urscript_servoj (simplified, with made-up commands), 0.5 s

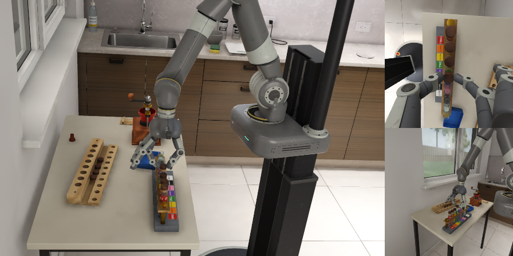R joints 10 20 7 135 8 29 -12, 442 16 179, 4 15 -99, 97 -23 0, 20, tips 0 -23 176, 30 104 172, 0 20 178, -30 104 172. Torso joints 872. Base. Camera 886 1380 1059, -33 -83 -45, -94 33 9
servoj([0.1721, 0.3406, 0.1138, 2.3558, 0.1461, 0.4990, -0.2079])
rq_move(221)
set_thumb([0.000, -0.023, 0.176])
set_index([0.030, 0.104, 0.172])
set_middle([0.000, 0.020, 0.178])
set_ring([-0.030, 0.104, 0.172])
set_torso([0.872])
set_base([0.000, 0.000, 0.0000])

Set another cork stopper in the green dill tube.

servoj([0.1724, 0.3538, 0.1172, 2.3544, 0.1544, 0.4860, -0.2061])
rq_move(246)
set_thumb([0.000, -0.021, 0.175])
set_index([0.030, 0.109, 0.169])
set_middle([0.000, 0.016, 0.177])
set_ring([-0.030, 0.110, 0.168])
set_base([0.000, 0.000, 0.0002])
